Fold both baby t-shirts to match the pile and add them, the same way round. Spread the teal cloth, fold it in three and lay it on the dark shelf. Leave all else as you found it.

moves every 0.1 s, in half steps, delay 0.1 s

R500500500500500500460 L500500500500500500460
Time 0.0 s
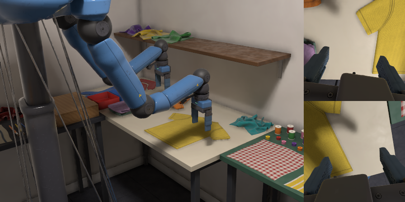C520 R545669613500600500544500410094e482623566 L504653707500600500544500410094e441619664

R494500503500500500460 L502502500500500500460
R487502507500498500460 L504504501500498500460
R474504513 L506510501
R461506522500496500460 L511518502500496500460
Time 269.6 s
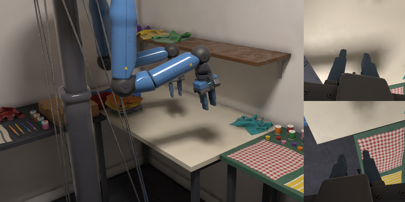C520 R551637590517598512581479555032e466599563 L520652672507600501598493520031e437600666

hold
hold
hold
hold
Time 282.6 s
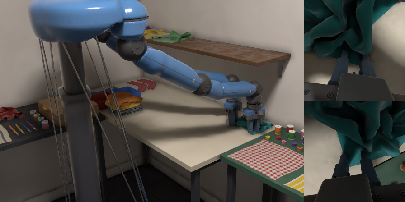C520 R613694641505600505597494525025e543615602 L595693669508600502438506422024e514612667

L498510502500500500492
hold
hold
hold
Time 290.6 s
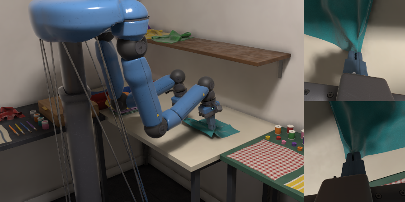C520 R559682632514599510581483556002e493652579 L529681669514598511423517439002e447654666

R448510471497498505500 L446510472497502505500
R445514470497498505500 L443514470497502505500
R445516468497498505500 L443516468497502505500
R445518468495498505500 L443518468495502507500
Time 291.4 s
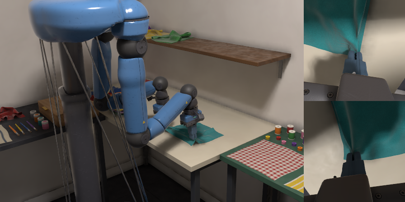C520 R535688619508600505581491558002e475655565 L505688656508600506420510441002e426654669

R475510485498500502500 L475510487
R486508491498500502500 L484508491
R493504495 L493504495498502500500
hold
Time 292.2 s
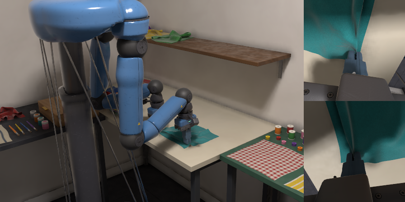C520 R529690615506600504580493559002e470654560 L498690652506600504419507441002e421653671

R504508489496500503500 L494508499497500505500
R502508487496500503500 L494508499
R502504491
L496502503500500502500
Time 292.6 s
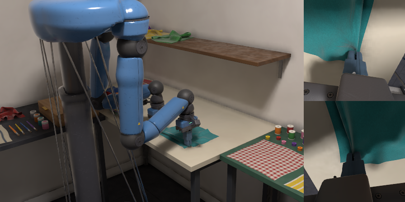C520 R530692613503600502580496559002e471654561 L498692652504600502419504441002e421653671

hold
L496502503
R502500498500500500532 L496502503502500502532
L494502503
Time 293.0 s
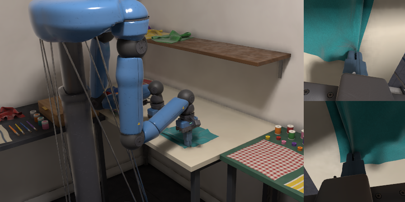C520 R530692613502600502580497559002e471654561 L498692652504600502419504441002e421653671

R501498496
R499498494 L494500501
R497498494498500498500 L494498499
R498496498 L496496499
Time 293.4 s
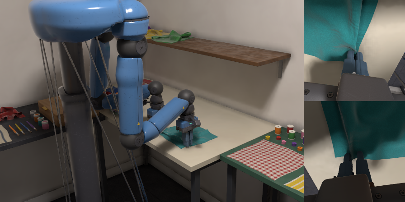C520 R530692612502600502581497559019e470654561 L497692652503600502419504441011e420653671

R498492500500500498500 L498492498
R500484500503500495500 L500484498502500498500
R500476498505500493500 L500474500505500493500
R500470500507500493500 L500470500506500491500
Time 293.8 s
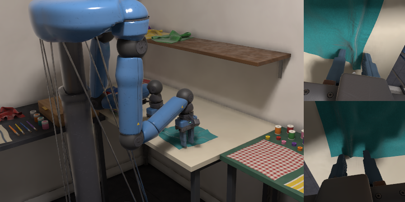C520 R529690612504600503580495559034e470654560 L496690651504600503419505441034e420653671

R498468500507500493500 L500470500506500491500
R500480500503500495500 L500480500
R500494500502500498500
hold
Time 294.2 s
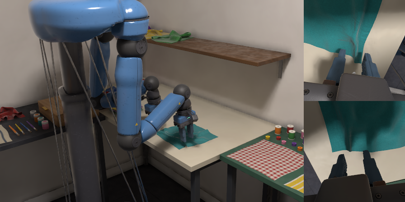C520 R529684612509599507580488559034e468654559 L496684651510599507420512442034e420653672

hold
R494506503496502503483 L501506504499504504483
R489514506495504507500 L501514506495508507500
R489520508494504509500 L501520506494510509500
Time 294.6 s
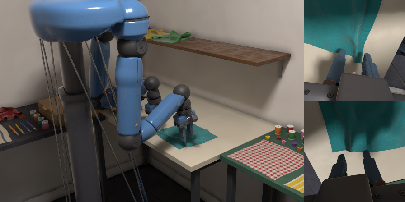C520 R529684612509599506580489558034e468654559 L496685652508599507419511443034e420653672

R489522508494504509500 L502522508494510509500
R495522505495504507500 L501522504495508507500
R498522500497504505500 L500522500497504505500
R500522500497502505500 L500520500498502502500
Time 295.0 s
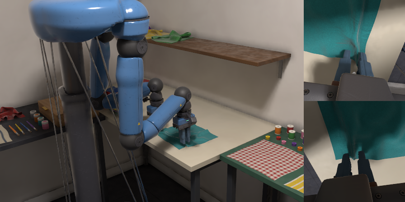C520 R527689614503600501583497556017e470654560 L497689653502600502414503448017e421653670

R500520500 L500518500498502502500
R500514500 L498516500
R498510500 L500510500
R500506500498502500500 L500504500
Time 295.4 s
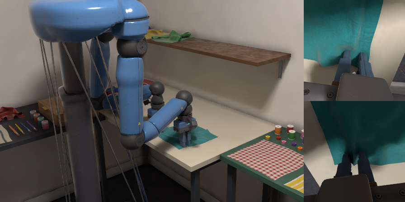C520 R527694614501600500583500555017e471654560 L497694653500600500414500450017e421653670

hold
R500504500500500502500
hold
hold
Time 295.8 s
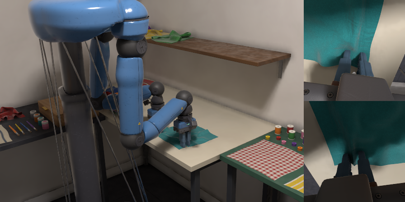C520 R527694614500600499584500555017e471654561 L497694653500600500414500450017e421653670

R497504496500500500515 L498504500
R497504493 L496504499
R496504489 L493504497
R494504489 L491504498
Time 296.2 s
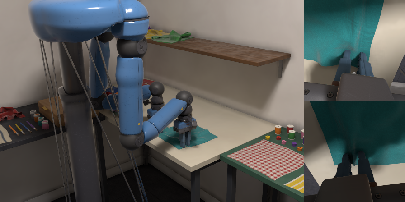C520 R527694614500600500584500555017e470654560 L497694653500600500414500450017e420653670

R494504489 L491504498
R496504491 L493504497
hold
hold
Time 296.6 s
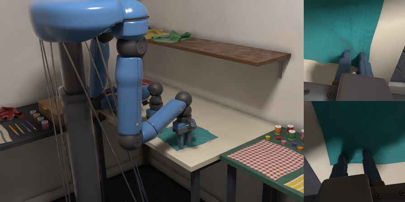C520 R526694611500600500584500555032e469654559 L495694652500600500414500449017e419653671

hold
R500498498 L500500500
R500486498e498482498 L500486500e500484500
R500468500e498464498 L500468500e500464500
R498454500e500456500 L500454498e500456500
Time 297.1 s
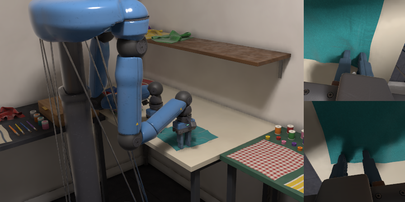C520 R526693611500600500584500555032e469653559 L495693652500600500414500449017e419652671

R498448500e500458500 L498448498e502458500
R500452500e500460500 L500452500e502460500
R500460500e500460500 L500460502e502460500
R500466500e498460498 L500466500e500460500
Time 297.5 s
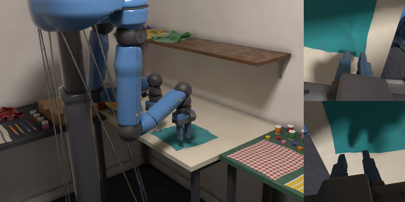C520 R525682611500600500584500555032e469643559 L495682652500600500414500450017e419642671

R500478500e497464496 L500478500e498464500
hold
hold
hold
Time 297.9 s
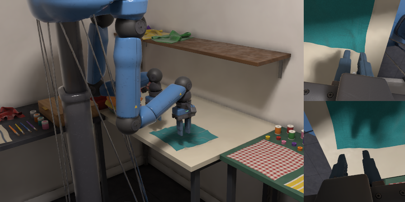C520 R525677611500600500584500555032e468636559 L495677652500600500414500449017e419635671

hold
hold
R511500506500500500494 L511500506500500500509
R523500514502500498500 L525500515
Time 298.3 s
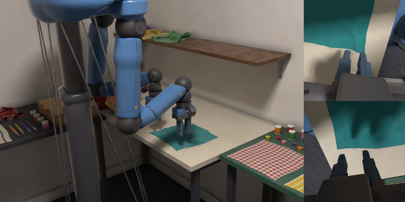C520 R525677611500600500584500555032e468637559 L495677652500600500414500449017e419636671

R539500523 L542500527502498498500
R555500530502500498500 L558502536
R564500536503500495500 L570502544502498498500
R564502538503500495500 L572502545503498495500
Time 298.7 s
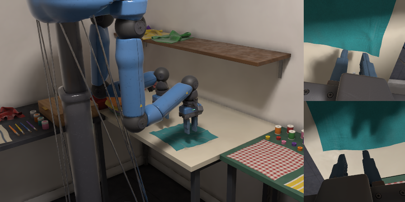C520 R536677617502600501584498555032e475637564 L506677659501600501414501449026e426637668

R560502537 L565502542503498495500
R555502534504500497500 L558502538502498498500
R549506531502500498500 L551506533
R544510528498500500500 L547512530500498500500
